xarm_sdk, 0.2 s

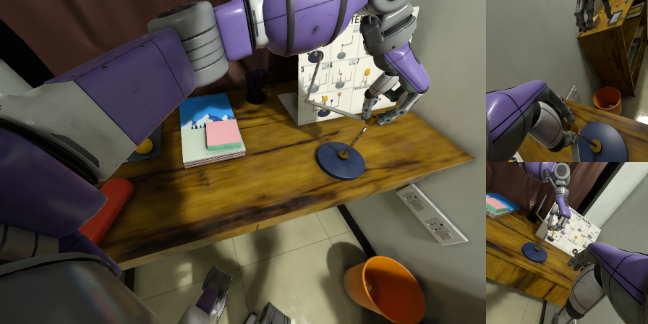R 400 -337 200, 21 15 -97, 79 56 26, 96, tips 15 -12 123, 21 106 124, 4 106 125, -13 107 122. L 584 -69 172, 0 0 -100, -16 99 0, 13, tips 15 -31 124, 23 -59 125, 5 -58 124, -10 -43 56. Base. Head 30 55. Camera 182 36 417, 50 29 -82, 50 -87 0
right.set_servo_cartesian([399.5, -336.6, 200.4, 164.9, 0.0, 125.1])
right.set_gripper_position(850)
right.move_thumb(14.9, -12.0, 123.1)
right.move_index(21.1, 105.6, 124.2)
right.move_middle(3.9, 106.3, 125.3)
right.move_ring(-12.5, 106.7, 121.6)
left.set_servo_cartesian([583.7, -69.1, 172.3, 180.0, 0.0, -171.0])
left.set_gripper_position(112)
left.move_thumb(14.7, -30.6, 123.9)
left.move_index(23.1, -58.6, 125.3)
left.move_middle(5.0, -57.9, 124.3)
left.move_ring(-10.1, -43.3, 56.1)
base.move(0.0, 0.0, 0.0)
head.move(30.0, 54.9)

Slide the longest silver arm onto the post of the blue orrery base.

left.set_servo_cartesian([584.0, -69.0, 169.6, 179.4, 0.1, -171.0])
left.set_gripper_position(0)
left.move_thumb(18.8, -56.9, 113.7)
left.move_index(20.5, -43.2, 119.2)
left.move_middle(5.5, -48.2, 119.5)
left.move_ring(-10.0, -42.4, 56.7)
base.move(0.0, -0.1, 0.0)
